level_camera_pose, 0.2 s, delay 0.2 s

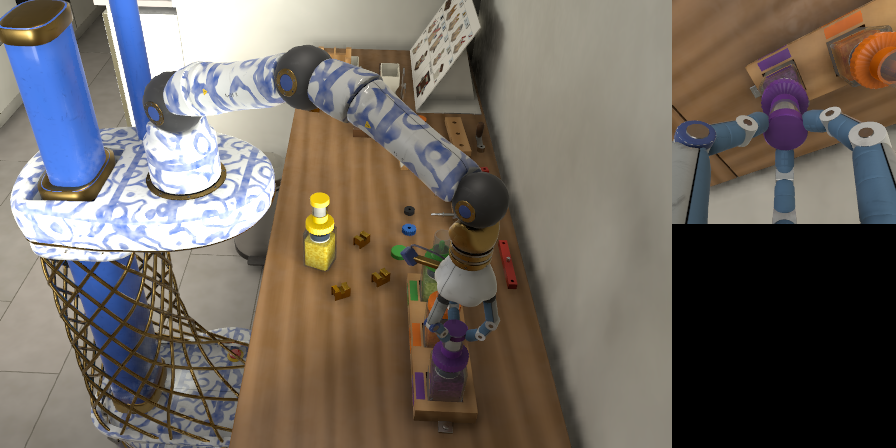R 197 761 675, 1 100 -1, 85 0 53, 31, tips 0 -23 145, 22 13 146, -18 11 145. Base. Camera 943, 1 63 77, 100 -1 0
R549690419501600499585500553031t500500500i500500500m500500500 B500500500

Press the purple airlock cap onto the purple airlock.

R549695419500600500585500553033t500540472i453472453m544474454
